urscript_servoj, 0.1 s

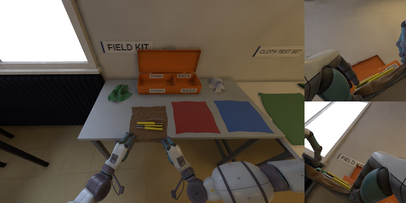R joints 71 53 -119 124 -80 -76 120, 475 -68 830, 79 38 -48, 43 21 88, 0, tips 20 49 154, 26 64 155, 6 61 155. L joints -6 31 -18 122 33 17 -16, 491 117 827, 81 -38 -45, -41 19 -89, 25, tips 22 -36 153, 29 -80 154, 6 -83 154. Torso joints 482. Base. Head 0 45. Camera 196 0 1448, 71 0 -71, 0 -100 0
servoj([1.2379, 0.9224, -2.0756, 2.1703, -1.4010, -1.3317, 2.0992]) # right
rq_move(255) # right
set_thumb([0.020, 0.049, 0.154]) # right
set_index([0.026, 0.064, 0.155]) # right
set_middle([0.006, 0.061, 0.155]) # right
servoj([-0.1002, 0.5490, -0.3133, 2.1232, 0.5771, 0.3037, -0.2759]) # left
rq_move(202) # left
set_thumb([0.022, -0.036, 0.153]) # left
set_index([0.029, -0.080, 0.154]) # left
set_middle([0.006, -0.083, 0.154]) # left
set_torso([0.482])
set_base([0.000, 0.000, 0.0000])
set_head([0.0012, 0.7864])

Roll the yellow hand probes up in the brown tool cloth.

set_thumb([0.024, 0.077, 0.144]) # right
set_index([0.028, 0.045, 0.148]) # right
set_middle([0.007, 0.054, 0.151]) # right
servoj([-0.1095, 0.5427, -0.3002, 2.1403, 0.5824, 0.2696, -0.2831]) # left
rq_move(210) # left
set_thumb([0.022, -0.038, 0.153]) # left
set_index([0.030, -0.078, 0.154]) # left
set_middle([0.006, -0.079, 0.154]) # left
